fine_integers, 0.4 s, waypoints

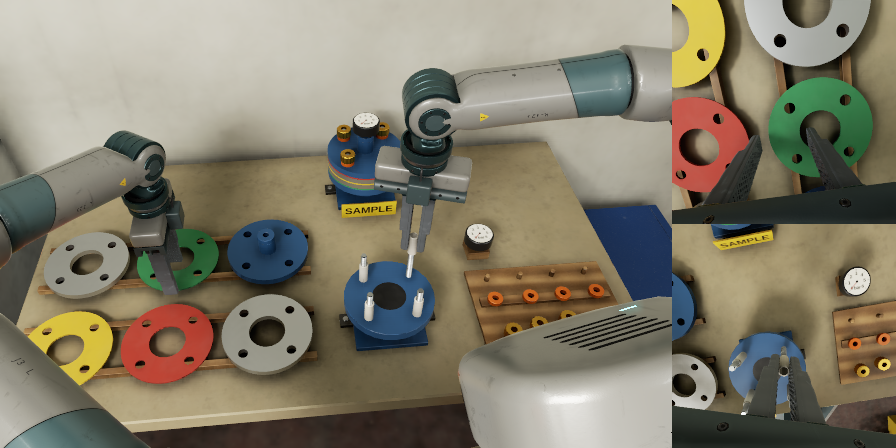R 548 -41 1004, 0 0 -100, -39 -92 0, 14. L 647 361 890, 0 0 -100, 100 -8 0, 62. Camera -33 176 1688, 68 -11 -73, -17 -99 -1
54784,-4129,100448,30786,-6239,22,1353,64748,36114,89046,-23089,-21299,40,6206

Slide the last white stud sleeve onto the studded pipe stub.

54795,-4140,99975,30802,-6238,16,861,64757,36096,89047,-23088,-21300,40,6206
